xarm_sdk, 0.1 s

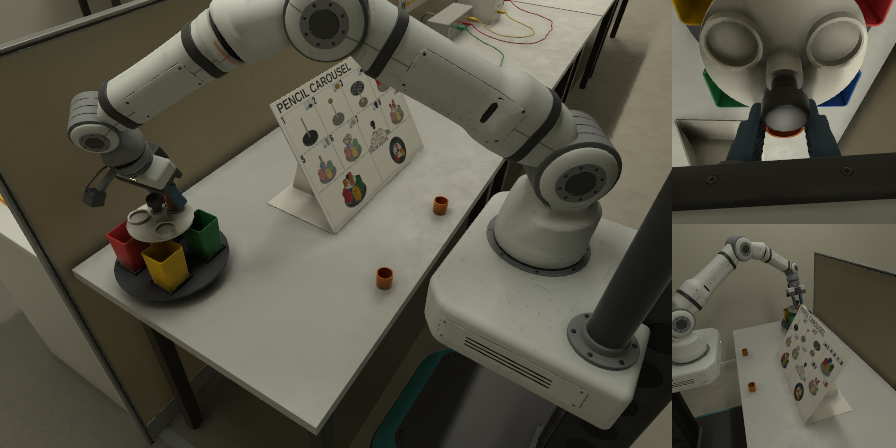R 650 280 153, 7 -40 -91, 98 17 0, 31. Base. Camera -9 670 703, 44 -61 -66, -81 -58 -1
arm.set_servo_cartesian([649.8, 280.3, 153.0, -179.9, 23.9, 100.1])
arm.set_gripper_position(240)
base.move(0.0, 0.0, 0.0)

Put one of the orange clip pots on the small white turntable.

arm.set_servo_cartesian([649.2, 279.8, 153.0, -179.9, 23.9, 100.1])
arm.set_gripper_position(340)
